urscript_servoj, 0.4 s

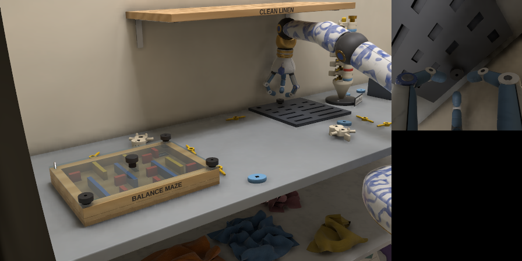R joints -5 60 -30 33 26 87 -22, 707 -32 44, 8 1 -100, 98 21 8, 42, tips 0 -29 132, 25 15 133, -25 15 133. Torso joints 372. Base. Camera -461 1063 433, 81 -49 -32, -53 -85 -3
servoj([-0.0887, 1.0401, -0.5156, 0.5742, 0.4612, 1.5108, -0.3919])
rq_move(180)
set_thumb([0.000, -0.029, 0.132])
set_index([0.025, 0.015, 0.133])
set_middle([-0.025, 0.015, 0.133])
set_torso([0.372])
set_base([0.000, 0.000, 0.0000])

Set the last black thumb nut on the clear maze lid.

servoj([-0.1000, 1.0484, -0.5133, 0.6013, 0.4576, 1.4890, -0.3908])
rq_move(186)
set_thumb([0.000, -0.026, 0.132])
set_index([0.023, 0.013, 0.133])
set_middle([-0.022, 0.013, 0.133])
